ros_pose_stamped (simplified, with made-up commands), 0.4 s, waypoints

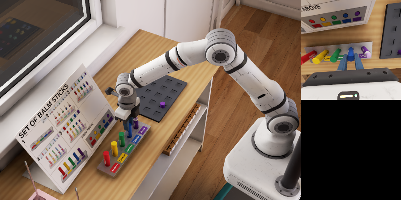R 542 317 890, -1 0 -100, 16 -99 0, 21. Camera -202 1101 2148, 44 -54 -72, -78 -63 0
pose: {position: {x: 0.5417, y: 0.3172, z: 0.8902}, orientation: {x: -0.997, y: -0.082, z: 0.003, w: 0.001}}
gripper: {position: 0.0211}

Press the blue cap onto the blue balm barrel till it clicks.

pose: {position: {x: 0.5417, y: 0.3172, z: 0.8897}, orientation: {x: -0.997, y: -0.082, z: 0.010, w: -0.001}}
gripper: {position: 0.0331}
